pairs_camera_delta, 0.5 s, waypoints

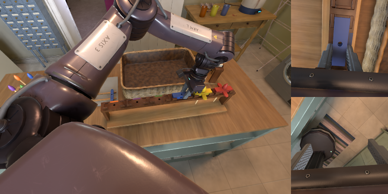R 555 161 334, 0 58 81, 80 48 -35, 110. L 194 -16 636, -16 60 79, -15 -80 58, 25. Base. Head 36 54. Camera 1543, 0 -58 -81

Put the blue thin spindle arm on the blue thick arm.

R: position x=+0 y=+0 z=+0 | L: position x=+0 y=-1 z=-2 rotation rx=+0.1 ry=+0.0 rz=-0.1 grip=+11 | base forward=+0 left=+0 turn_left=+0.0
